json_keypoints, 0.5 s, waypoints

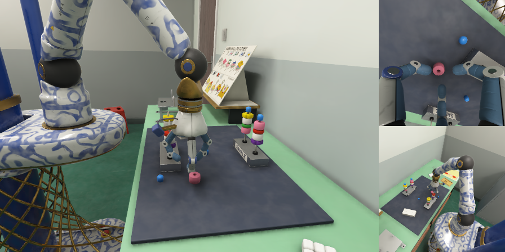R 431 -232 68, -1 1 -100, 1 100 1, 45, tips 0 -31 132, 27 16 133, -26 15 132. Base. Camera 361 -712 353, 14 93 -35, 99 -14 2
{"arm": {"points": [431.7, -232.4, 188.2, 430.7, -264.2, 68.0, 431.1, -199.1, 68.4], "thumb": [0.0, -30.5, 132.3], "index": [26.8, 15.6, 132.7], "middle": [-26.0, 15.0, 132.4]}, "base": [0.0, 0.0, 0.000]}

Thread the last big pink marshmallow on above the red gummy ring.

{"arm": {"points": [449.1, -231.5, 170.9, 448.8, -263.9, 50.9, 449.3, -199.2, 50.9], "thumb": [0.0, -29.7, 131.6], "index": [26.4, 15.3, 132.7], "middle": [-25.9, 14.9, 132.5]}, "base": [0.0, -0.1, 0.000]}
